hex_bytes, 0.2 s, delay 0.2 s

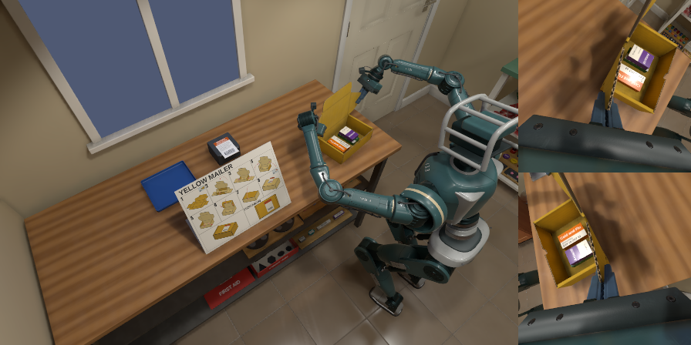R 430 1091 1274, -49 83 -27, -43 4 90, 2. L 208 1094 1065, 30 84 45, 87 -4 -50, 2. Base. Camera 2095, -4 79 61, 100 5 0

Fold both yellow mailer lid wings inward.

80A7A780B7147F497BFF8803855800900804687FFF800800800
